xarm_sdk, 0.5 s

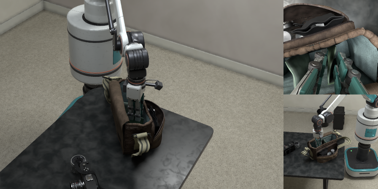R 468 -589 148, 2 2 -100, 10 -99 -2, 20. Camera 889 -1733 1204, -26 74 -62, 93 37 5
arm.set_servo_cartesian([468.4, -588.9, 148.4, -178.9, -1.1, 5.6])
arm.set_gripper_position(141)

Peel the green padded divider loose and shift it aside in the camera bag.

arm.set_servo_cartesian([468.5, -589.0, 137.6, -178.9, -1.1, 5.7])
arm.set_gripper_position(0)
